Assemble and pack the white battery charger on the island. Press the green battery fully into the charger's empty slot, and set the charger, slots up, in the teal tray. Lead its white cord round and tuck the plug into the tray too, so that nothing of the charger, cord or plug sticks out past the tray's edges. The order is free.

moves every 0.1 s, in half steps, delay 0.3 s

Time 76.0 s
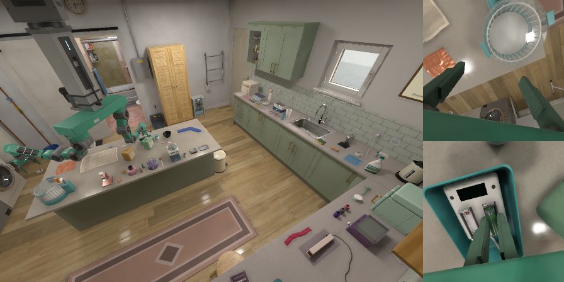C539 R258857694500600500558500419017e260778600 L070777495500600500475500403104e162734495

R499486496
R499476498
R501472502
R501482502
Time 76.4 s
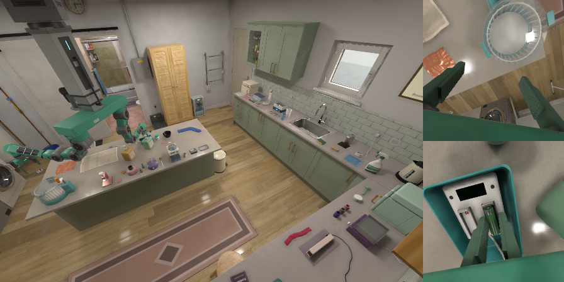C539 R258857693500600500558500419020e260778600 L070777495500600500475500403104e162734495

R500492500
hold
R500500500500500500480
R500500500
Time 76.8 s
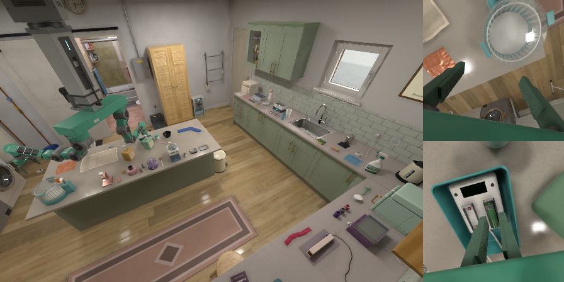C539 R258853693500600500558500419020e260777600 L070776495500600500475500403104e162733495

hold
hold
hold
hold
R500502500
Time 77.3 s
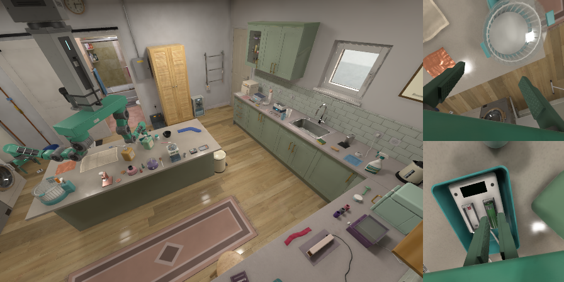C539 R258853693500600500558500419007e260777600 L070776495500600500475500403104e162733495

R500508500
R500516500
R500522497
R499522496
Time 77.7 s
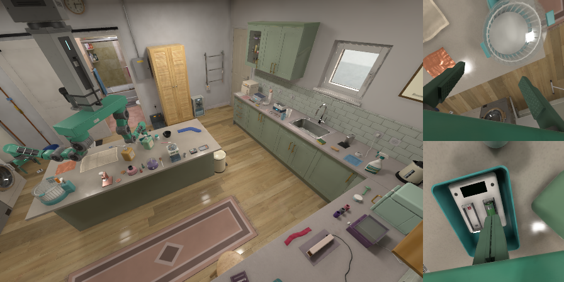C539 R258853693500600500558500419000e260777600 L070776495500600500475500403104e162733495

R501520494
R501524492
R502526489
R499530486
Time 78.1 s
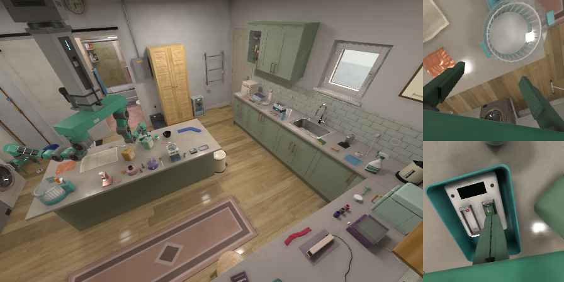C539 R257856693500600500558500419000e260777600 L070776495500600500475500403104e162733495

R500532483
hold
hold
R500520487
